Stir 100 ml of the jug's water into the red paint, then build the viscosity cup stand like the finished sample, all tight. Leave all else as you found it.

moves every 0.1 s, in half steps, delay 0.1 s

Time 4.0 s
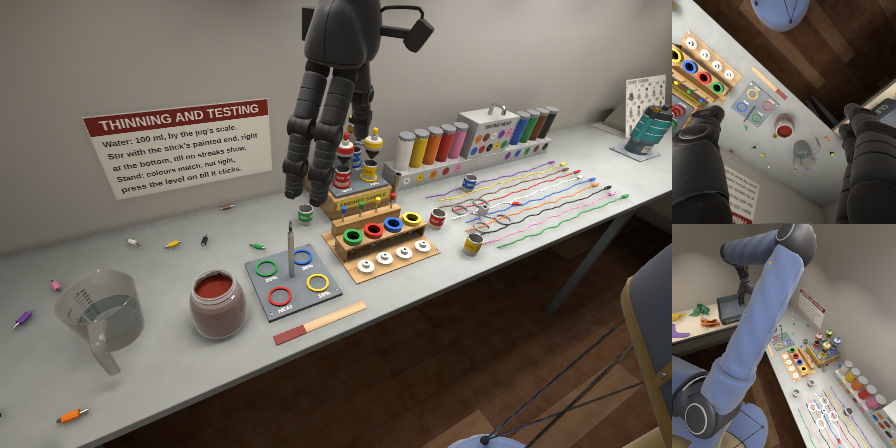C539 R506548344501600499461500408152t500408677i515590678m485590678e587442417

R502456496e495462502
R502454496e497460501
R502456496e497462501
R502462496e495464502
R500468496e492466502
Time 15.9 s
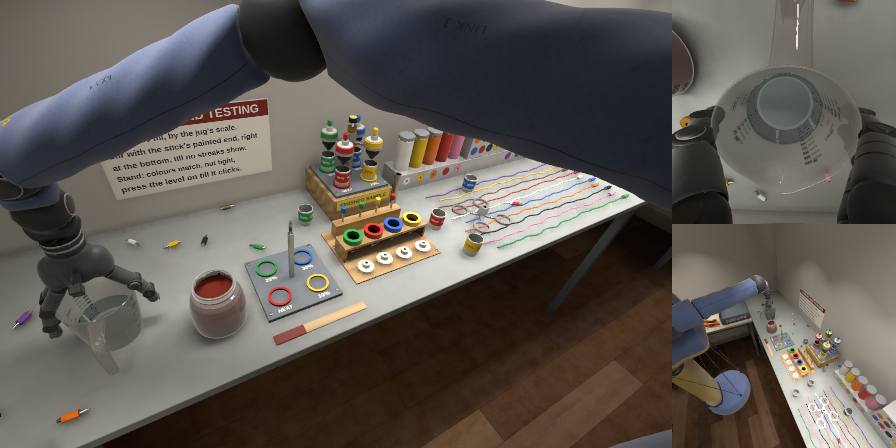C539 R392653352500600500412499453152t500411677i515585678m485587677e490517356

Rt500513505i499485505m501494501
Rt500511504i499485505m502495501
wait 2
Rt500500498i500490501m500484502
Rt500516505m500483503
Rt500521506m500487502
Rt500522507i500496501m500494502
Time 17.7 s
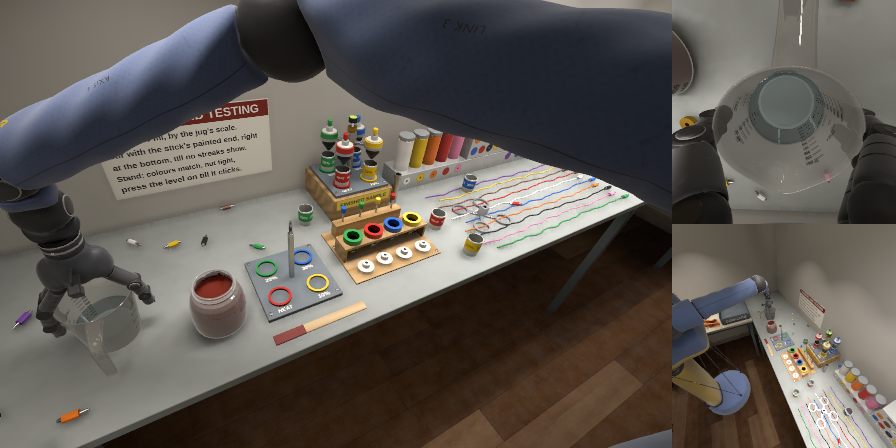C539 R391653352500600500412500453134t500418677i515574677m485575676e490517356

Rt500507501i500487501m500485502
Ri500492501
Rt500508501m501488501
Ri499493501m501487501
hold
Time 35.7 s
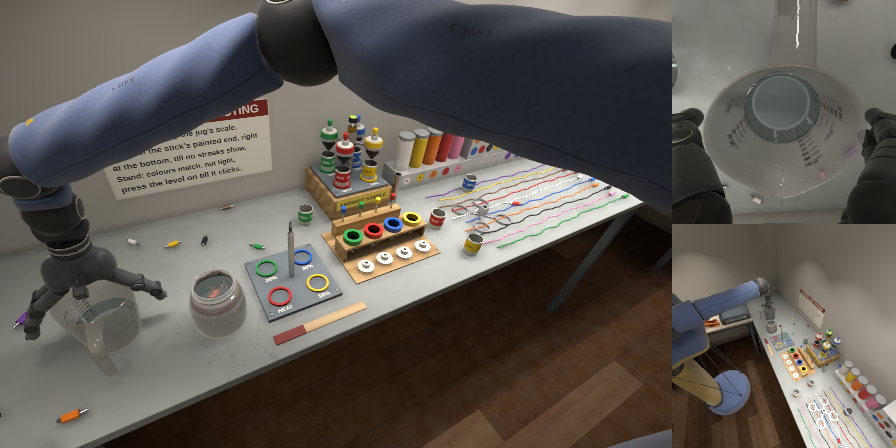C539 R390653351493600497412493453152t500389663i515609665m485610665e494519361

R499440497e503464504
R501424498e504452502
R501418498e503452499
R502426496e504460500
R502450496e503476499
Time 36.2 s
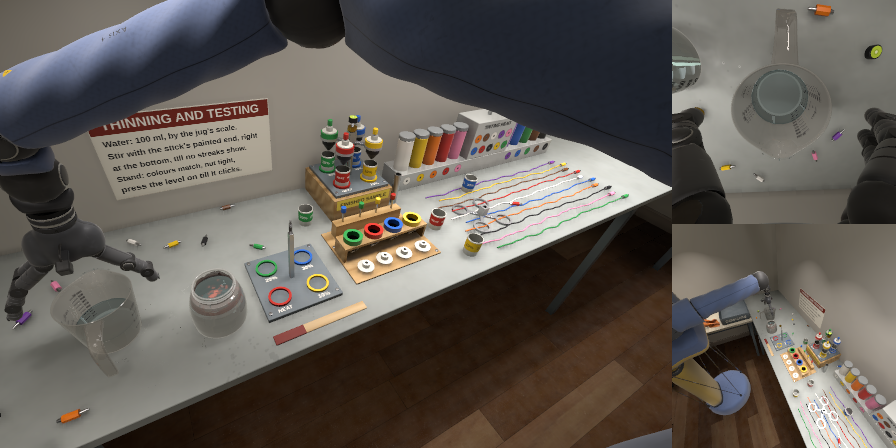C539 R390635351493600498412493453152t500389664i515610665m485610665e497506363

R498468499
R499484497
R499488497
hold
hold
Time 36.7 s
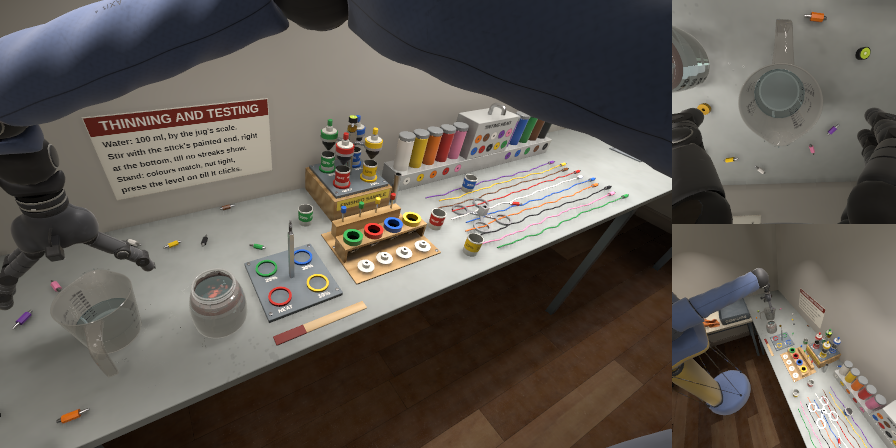C539 R390630351493600497412493453152t500389664i515610665m485610665e497503363

hold
Rt500501501i500499501m500499501
Rt500506505i500495505m500494505
Rt500512509i500488509m500488509
Rt500516511i500483511m500483511
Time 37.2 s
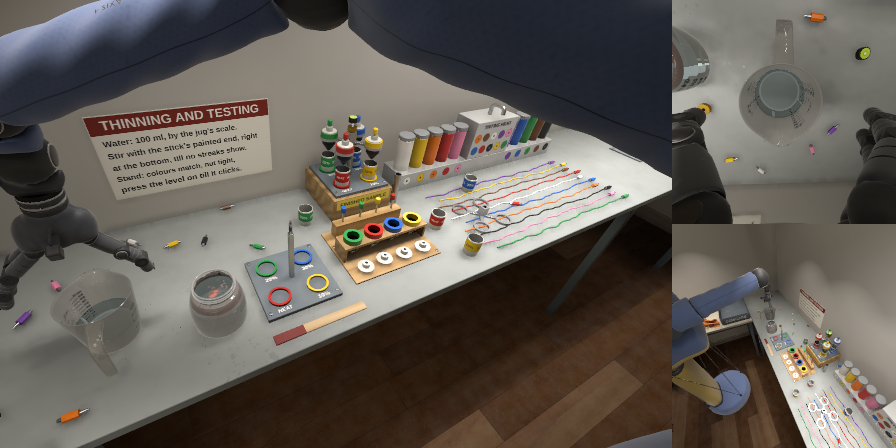C539 R390630351493600497412493453152t500394668i515605669m485605669e497503363

Rt500514509i500485509m500485509
hold
Rt500504502
Rm500499501
hold
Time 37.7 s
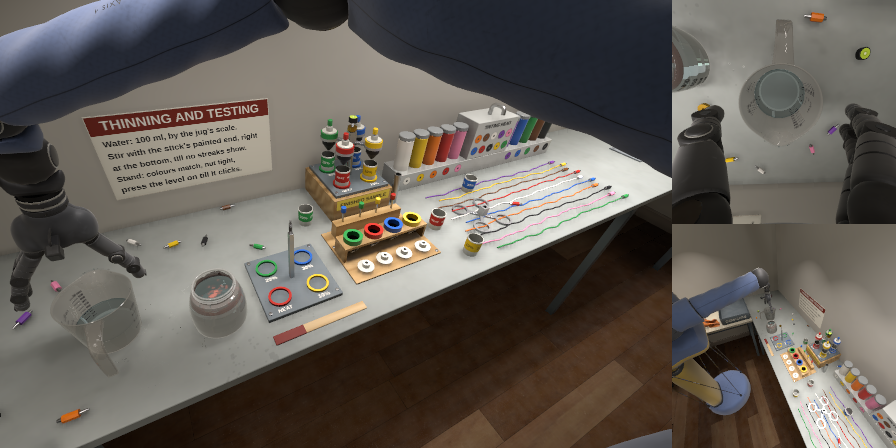C539 R390630351493600497412493453152t500408677i515591678m485591678e497503363

Rt500498499i500502500m500502500
Rt500491494i500509495m500509495
Rt500482488i500518489m500518489
Rt500477483i500523485m500523485
Rt500481485i500520486m500520486
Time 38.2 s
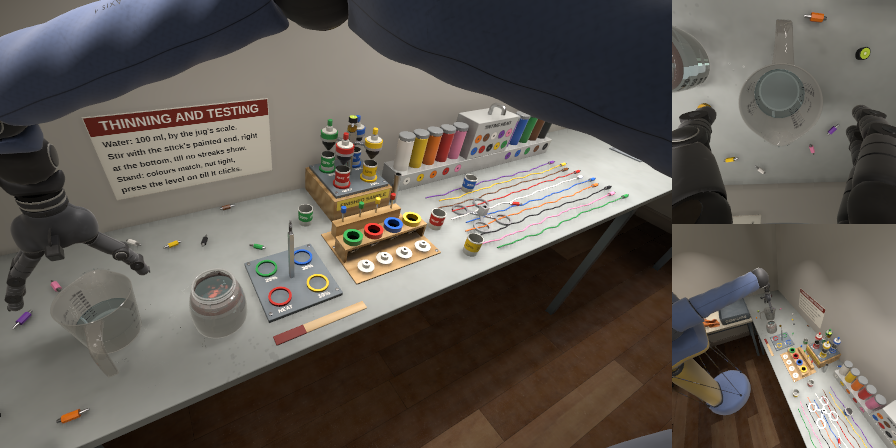C539 R390630351493600497412493453152t500392666i515606669m485607669e497503363

hold
hold
hold
hold
R499510497504498493500t500510509i500491506m500491506
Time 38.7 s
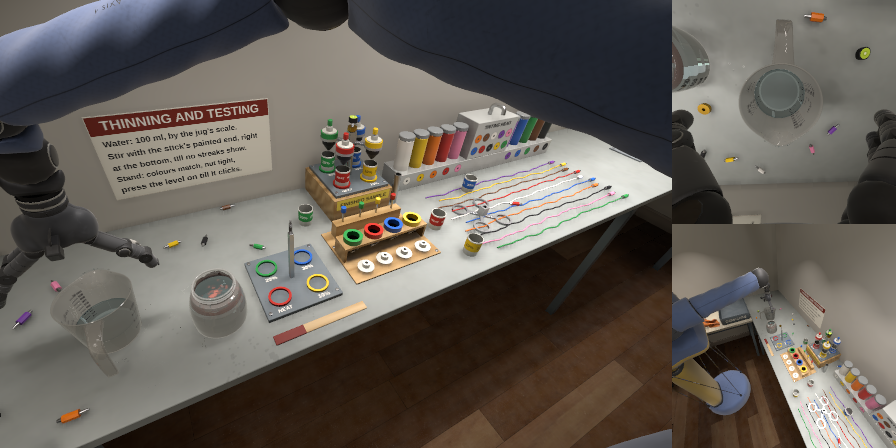C539 R390630351493600497412493453152t500381657i515618660m485619660e497503363

R499524497506494489500t500513511i500487509m500487509
R496546495505496491500t500513511i500488508m500488508
R497564496503498495500t500512508i500492505m500492505
R501576498t500506504i500492505m500492505
R501572498t500505503m500493504e482550479
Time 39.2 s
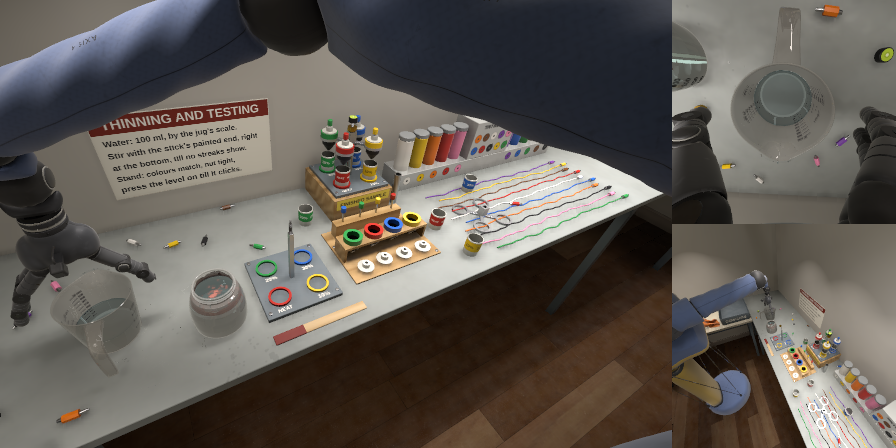C539 R390644351500600500413500451152t500398670i515604670m485604670e490512356

R503552499i500495504m500494504e485538485
R502528496t500503501i500498501m500497501e492528493
R502512496t500514506i500489504m500489504
R502510496t500515507i500488505m500488505
R499502497500500500500t500509505i500494503m500494503
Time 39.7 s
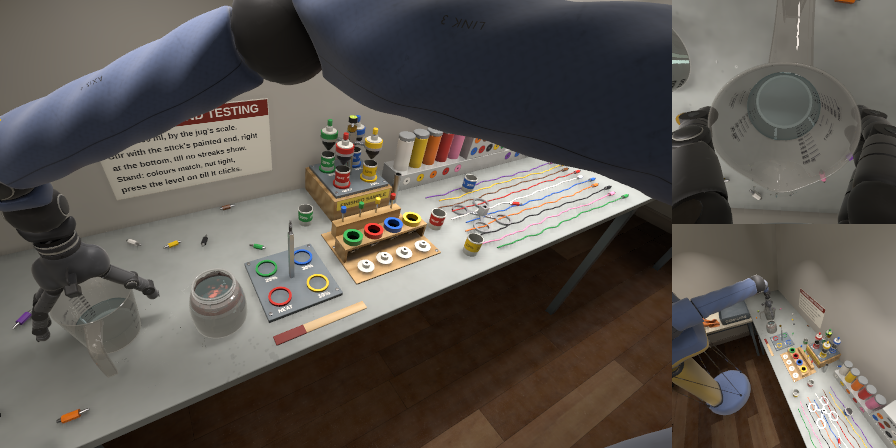C539 R390652351500600500413500451152t500407675i515592676m485592675e489517355

Rt500494498i500505499m500505499
Rt500490496i500508497m500509497
Rt500490495i500507497m500509497
Ri500505498
Rt500497498i500502499m500502499
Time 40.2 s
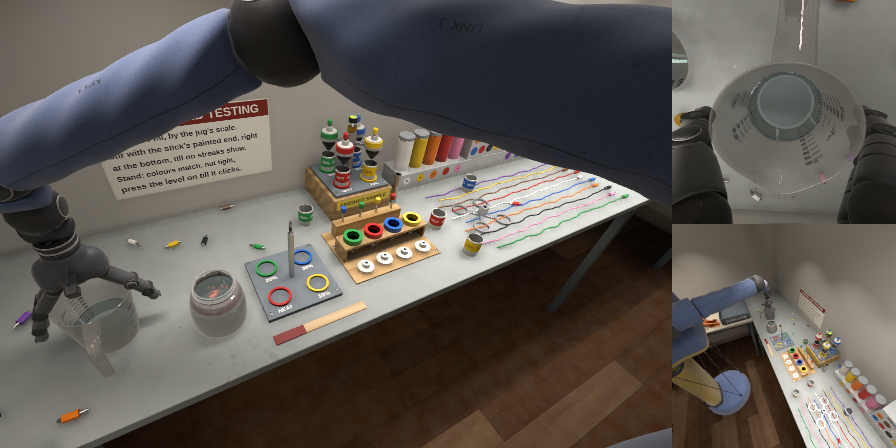C539 R390653351500600500413500451152t500397671i515600673m485601673e488518354

Rt500504502i500497501m500495502
Rt500510506i500491505m500490505
Rt500504503i500493504m500496502
Rt500505502i500496502m500495502
Ri500497501
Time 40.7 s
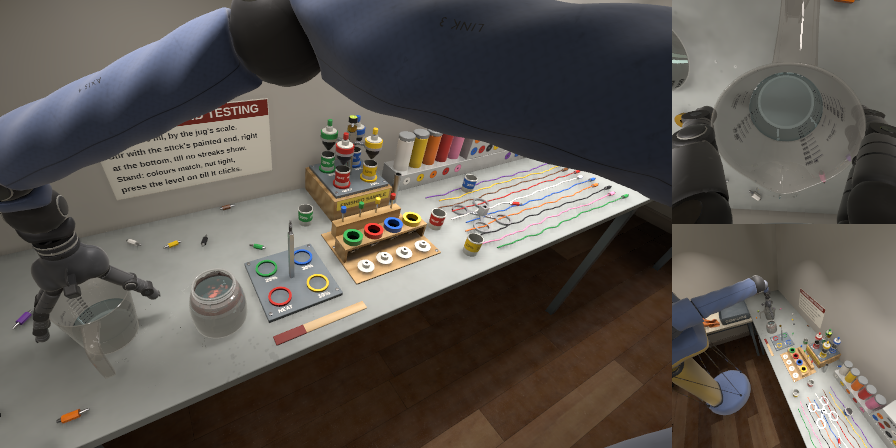C539 R390653351500600500413500451152t500400672i515597675m485597675e488518354

hold
hold
Rt500501501i500498502m500498502
Rt500501500i500490503m500490503
Rm500489503
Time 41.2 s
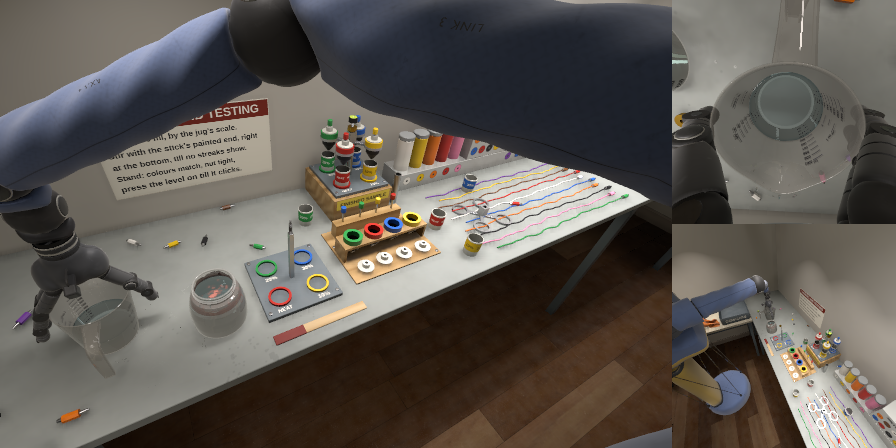C539 R390653351500600500413500451152t500403673i515595675m485594676e488518354

Ri500491502m500491502
Rt500503501i500498500m500497500
Rt500504502m501500500
Ri499499500m501500500
Rt500502501i499497501m501497501
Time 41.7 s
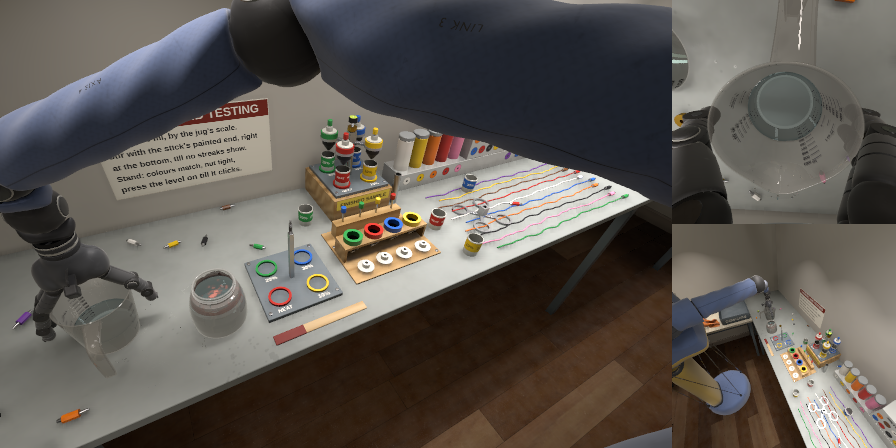C539 R390653351500600500413500451152t500405674i515589676m485588677e488518354

R501498498
hold
hold
Rt500508502i500487502m500487502
Rt500509503i500486503m500486503
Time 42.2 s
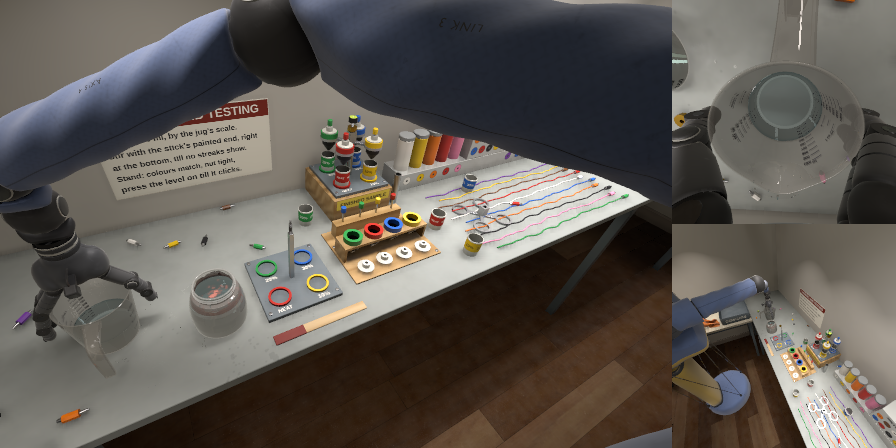C539 R390653351500600500413500451152t500407674i515585677m485584677e488518354

Ri500489502
Rt500506502i500495501
Ri499497501m501495501
Ri499498501m501495501
Ri499498501m501496501
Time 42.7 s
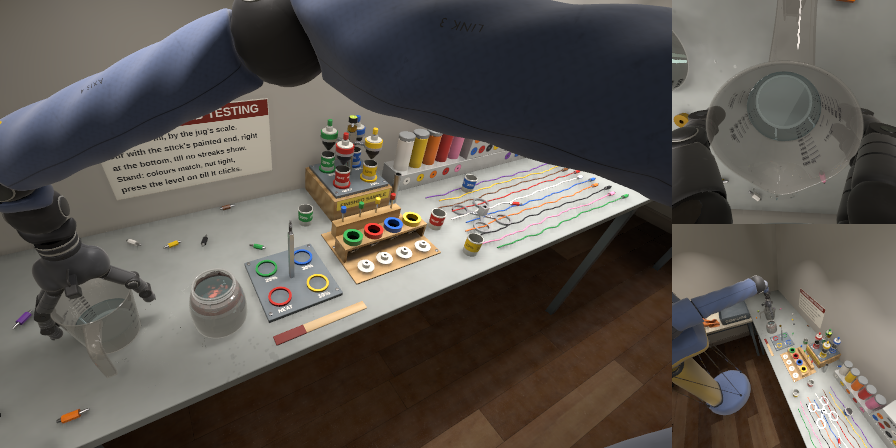C539 R390653351500600500413500451145t500411675i515579678m485578678e489518355

hold
hold
hold
hold
R503496499
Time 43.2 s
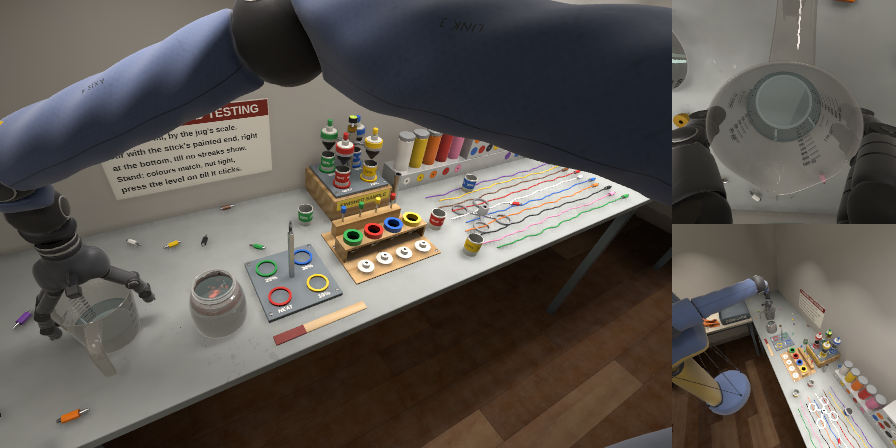C539 R390653351500600500413500451145t500411675i515579678m485578678e489518355

hold
hold
hold
Rt500513503i500484502m500483502
Rt500514504i500483502m500482502
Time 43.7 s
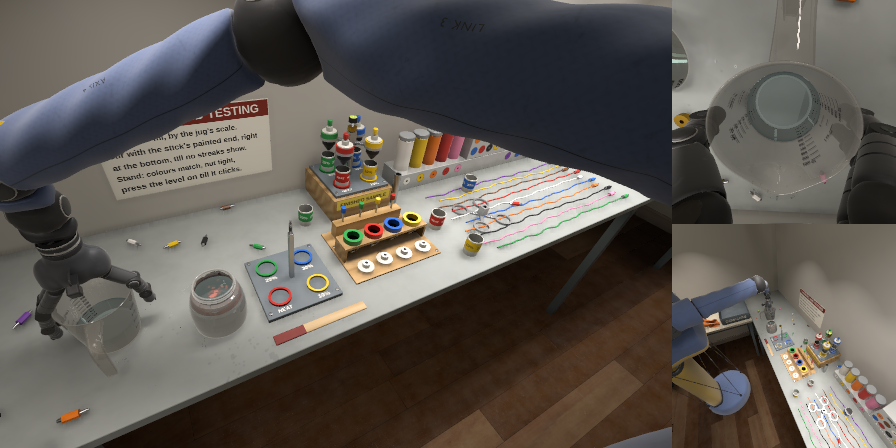C539 R390653351500600500413500451142t500412675i515577678m485576678e489518355

hold
Rt500511503i500491501
Rt500512503i499494501m501491501
Ri499494501m501492501
Rt500510503i499494502m501492502
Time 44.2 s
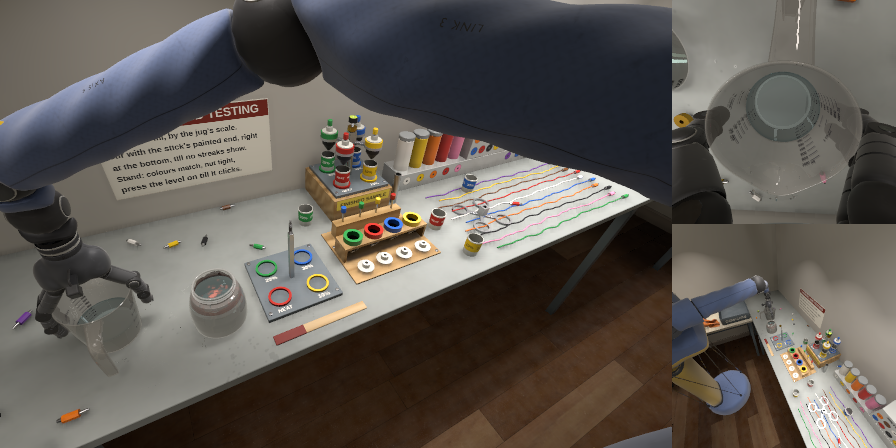C539 R390653351500600500413500451130t500417676i515570678m485569678e489518355

hold
hold
Rt500518503i500480501m500478501
Rt500523504i500477501m500477501
hold
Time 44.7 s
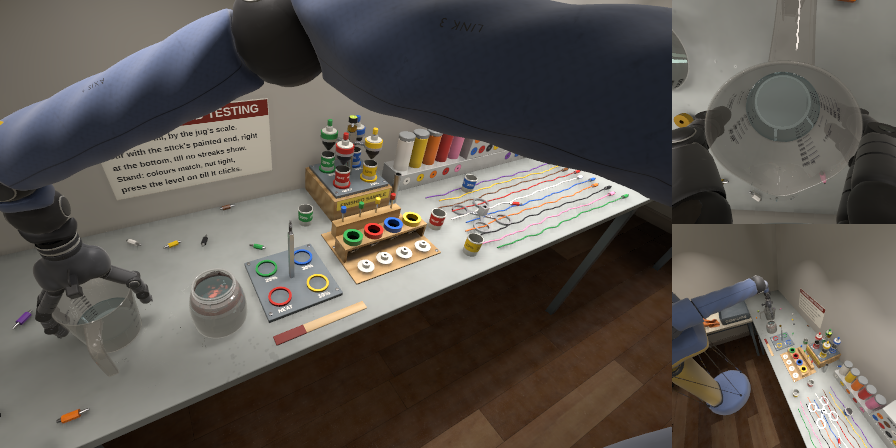C539 R390653351500600500413500451123t500421676i515566678m485566678e489518355

hold
Ri499483502m501481502
Ri499483502m501481502
Ri499483502m501481502
hold
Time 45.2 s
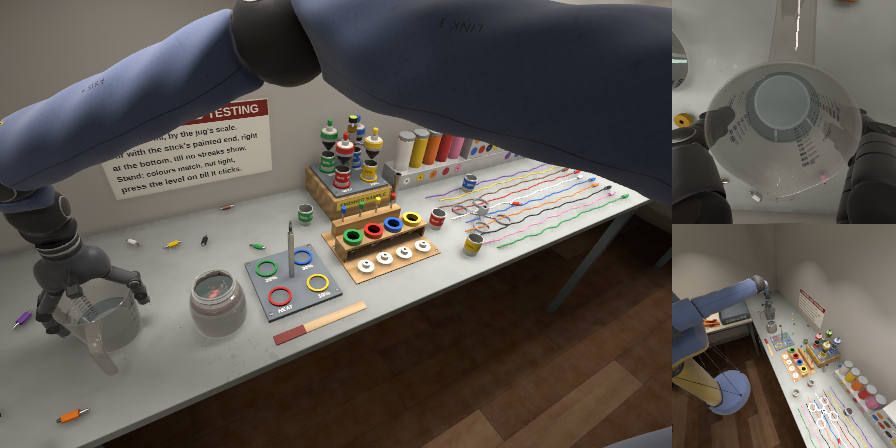C539 R390653351500600500413500451120t500423676i515566678m485566678e489518355

hold
hold
hold
R501492498
hold
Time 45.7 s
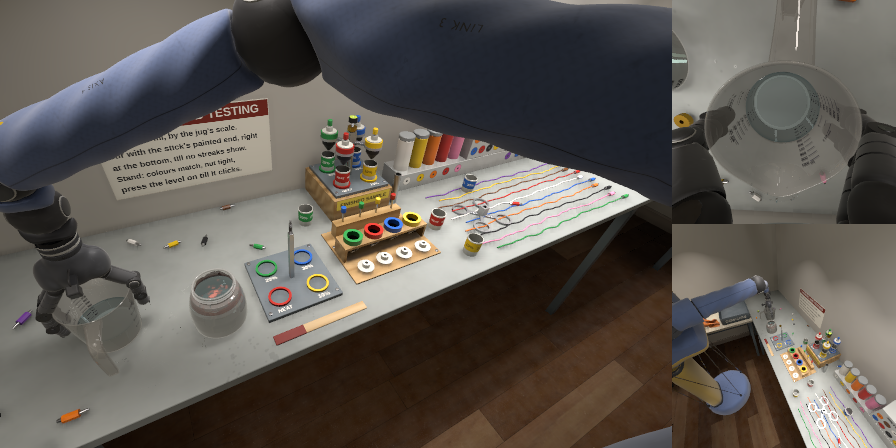C539 R390653351500600500413500451120t500423676i515566678m485566678e489518355

hold
hold
R502484496
R502468496
R504444497
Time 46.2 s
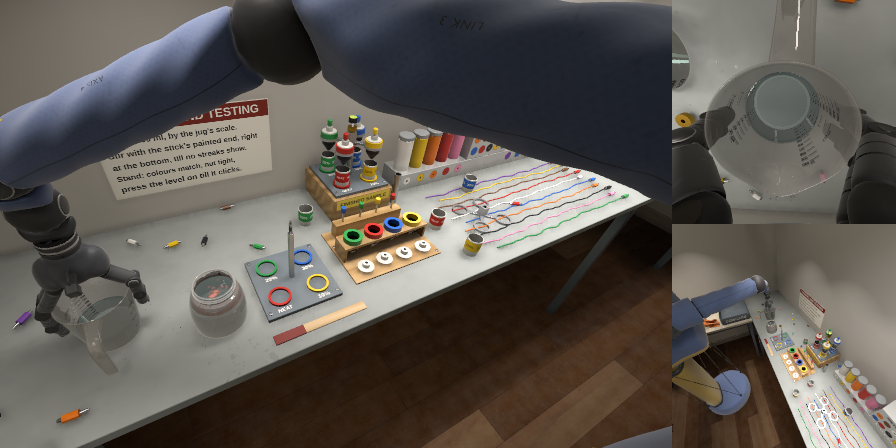C539 R390651351500600500413500451120t500423676i515566678m485566678e489516355

R508424493498504499500
R525418484496510500500
R543430471494518499500
R558452463491524500500
R568470455487530500500e556498553
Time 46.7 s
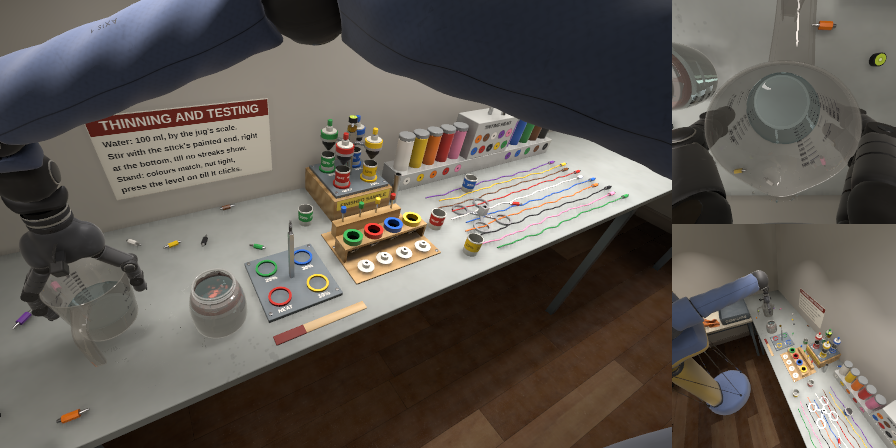C539 R398634346499600497408498462120t500423676i515566678m485566678e499506365

R573482453487532500500
R574484451487532500500
R571482452485530499500
R572484450485530499500
R570486449485532499500e562524545
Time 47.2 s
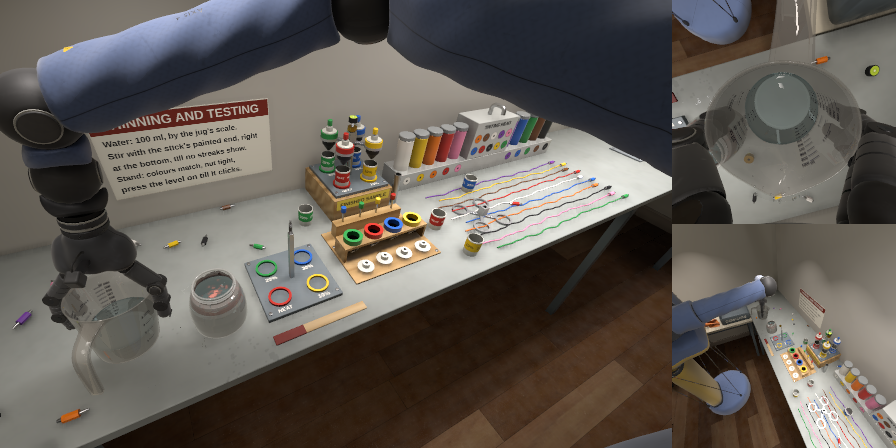C539 R417630334496599486401495490120t500423676i515566678m485566678e517510380

R572486450485532499500
R569486456485530499500
R568490462483528498500
R557492483479522500500
R544496503477516501500e578536540
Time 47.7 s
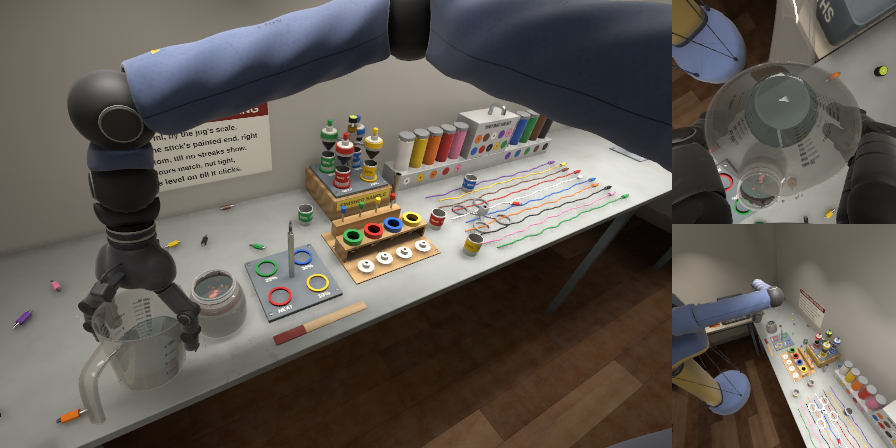C539 R435627324491596474402495517120t500423676i515566678m485566678e536517392

R528502524476508503500e573534533
R515504535476504503500
R508504536476502503500
R506504531478500504500
R506502523481500506500
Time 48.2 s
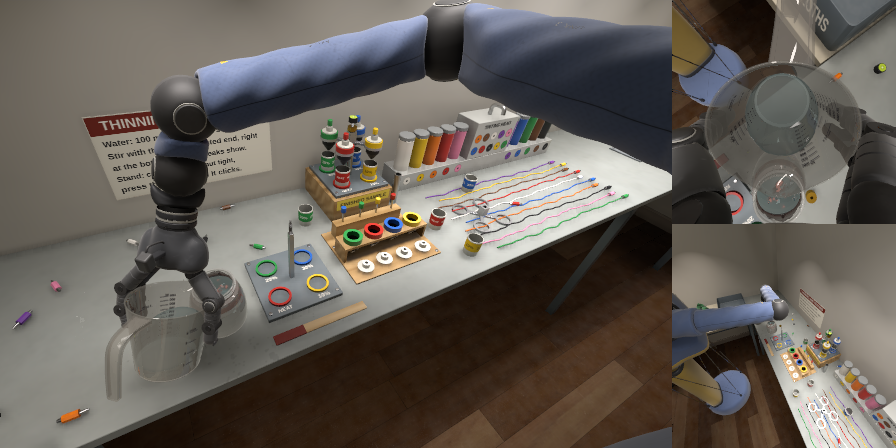C539 R439629332487588455403497522120t500423676i515566678m485566678e552526398

R504500518482500504500
R503500515483500502500
R502502513484500505500
R503500511484500505500
R503500511483500502500
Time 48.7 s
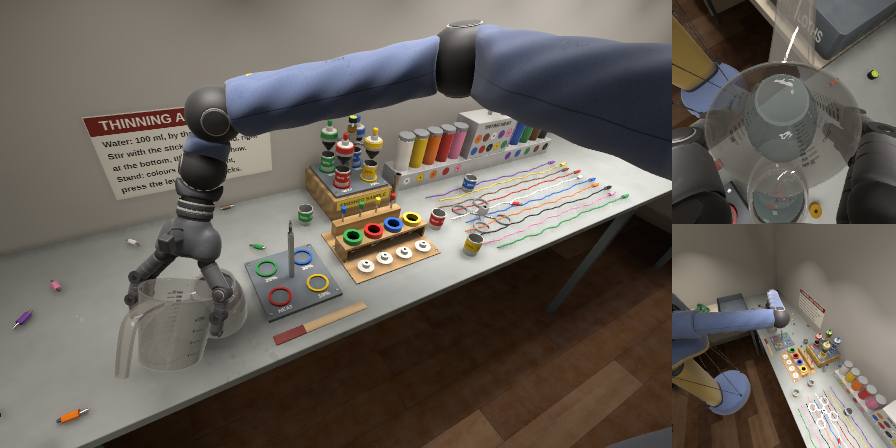C539 R440630336484580442403496523120t500423676i515566678m485566678e559533400

R501500510485500503500
R501498507487500502500
R501496503490500501500
R500496500492500502500
R501496498495500502500
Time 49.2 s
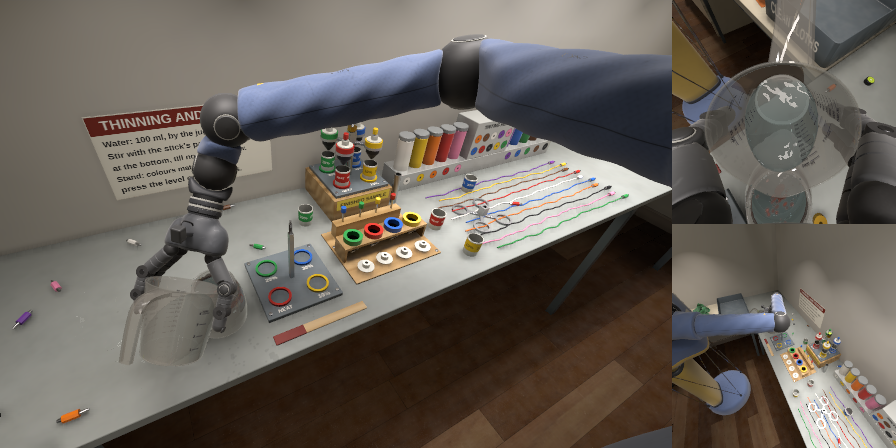C539 R440631338482573434403497523120t500423676i515565678m485566678e562537400

R501494498495500502500
R500494500495500502500
R502496501495500502500
R500496500495500502500
R501496498495500502500
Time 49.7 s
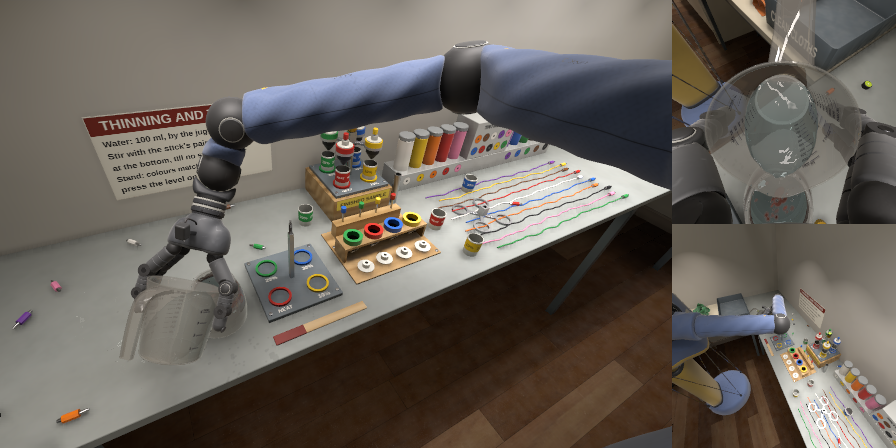C539 R441630338481570431403497523120t500423676i515565678m485566678e564539400

R501494498496500500500
hold
R499496497498500499500
R499496497
R501494498497500501500
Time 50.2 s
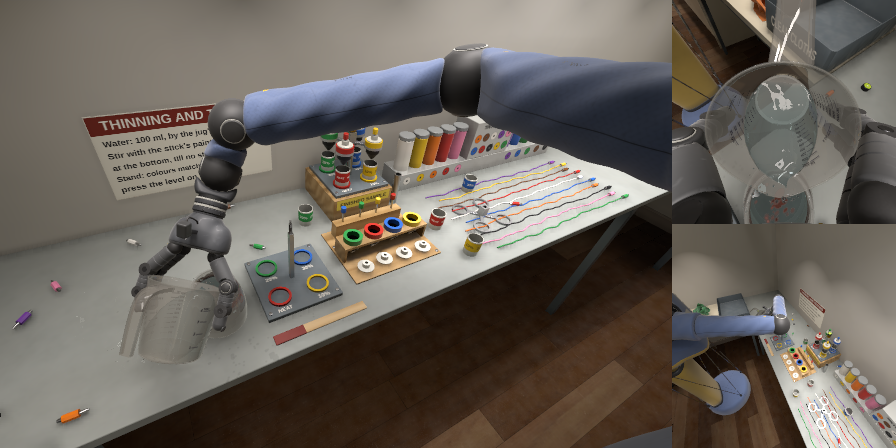C539 R441630338482568429403497523120t500423676i515565678m485566678e563540400

R501494498
hold
hold
hold
R499494497
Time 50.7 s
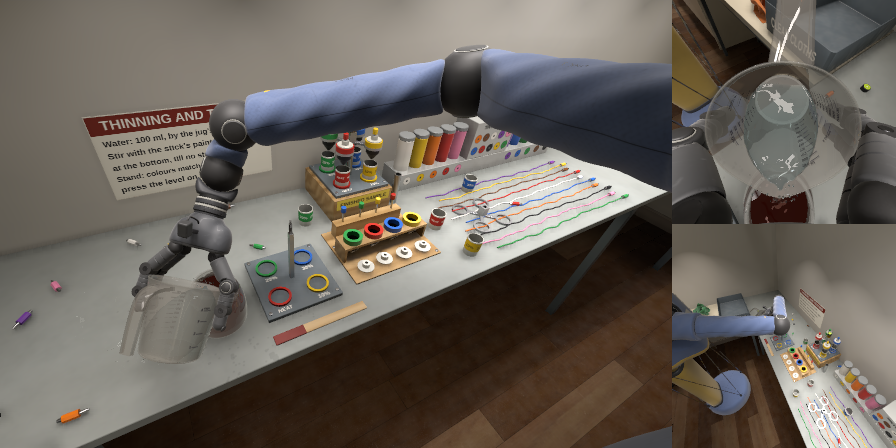C539 R441630338481567428403497523120t500423676i515565678m485566678e564540400

R501494498497500501500
R501494498e497498501
Re497496501
hold
R499494497
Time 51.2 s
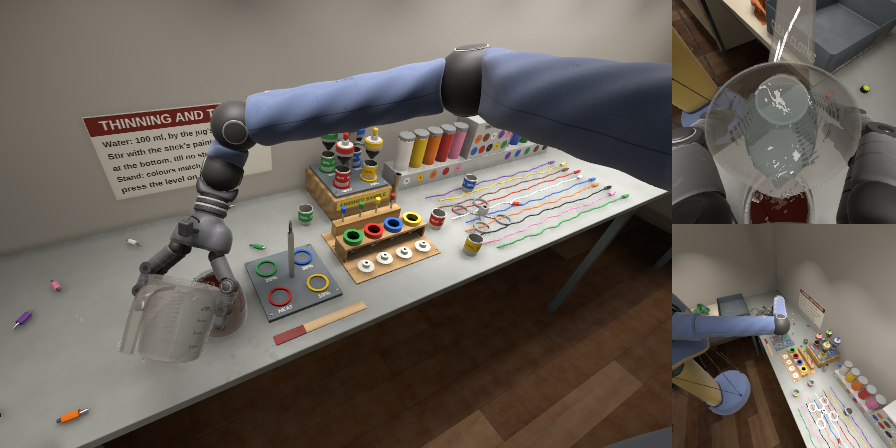C539 R441630338481566428403497523120t500423676i515565678m485566678e564540400

R499492497497500501500
hold
hold
hold
hold
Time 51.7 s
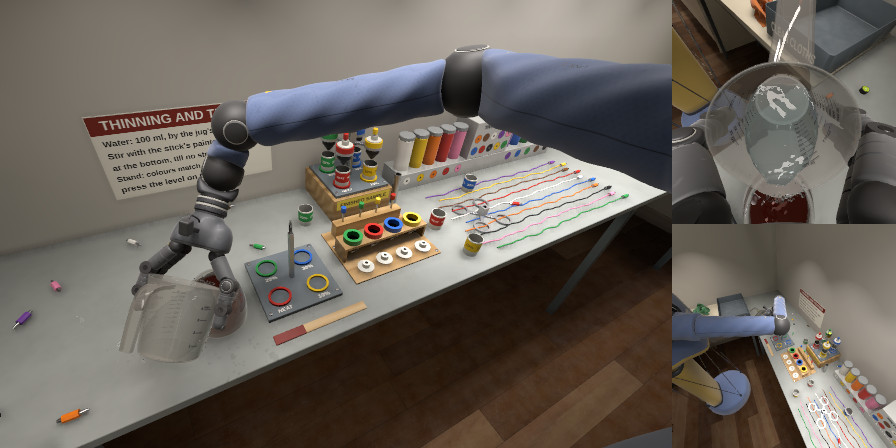C539 R441630338481566427403497523120t500423676i515565678m485566678e564540400

R501494498498500499500
hold
R499494497497500501500
R499496497
hold
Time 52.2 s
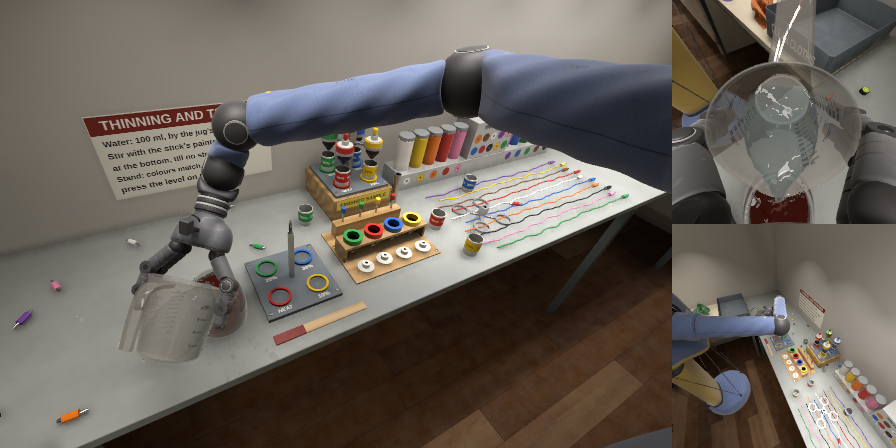C539 R441629338481564426403497523120t500423676i515565678m485566678e565541400

hold
hold
hold
hold
R499496497
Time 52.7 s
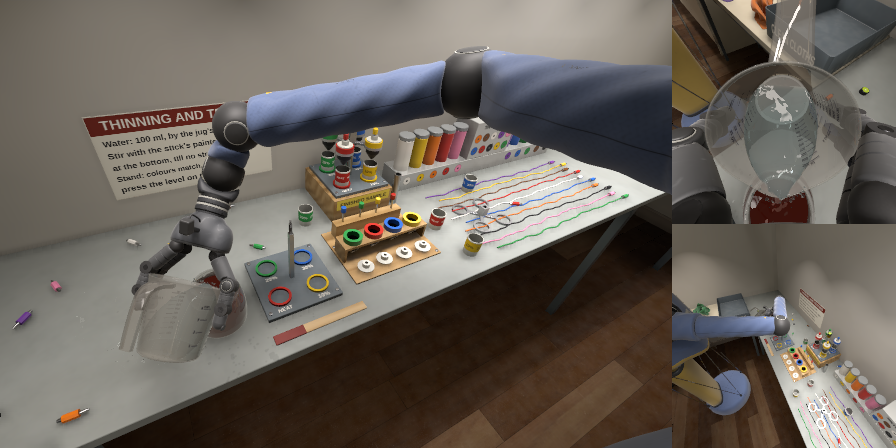C539 R441629338481564426403497523120t500423676i515565678m485566678e565541400

hold
hold
hold
hold
hold
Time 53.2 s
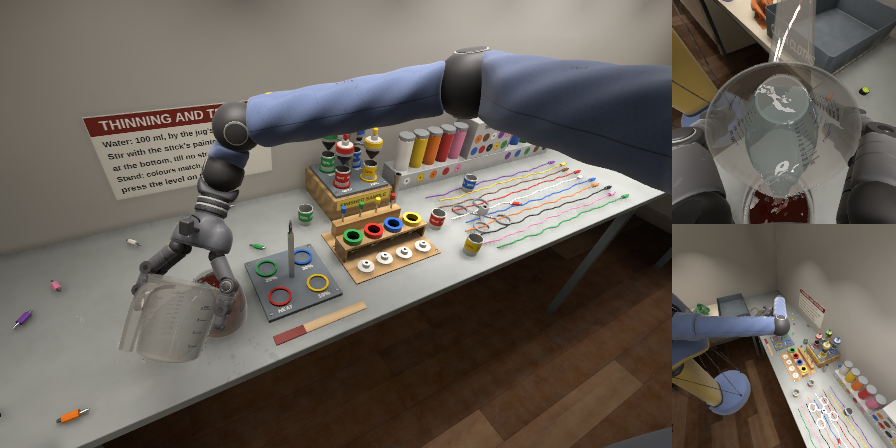C539 R441630338481564426403497523120t500423676i515565678m485566678e564541400

hold
hold
R499494497497500501500
R498494499
hold
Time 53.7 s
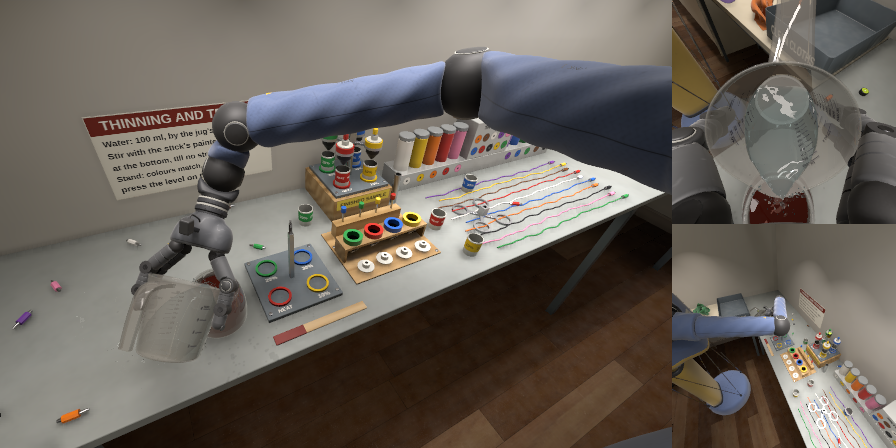C539 R441629338480564425403497523120t500423676i515565678m485566678e565541400

hold
hold
hold
hold
hold
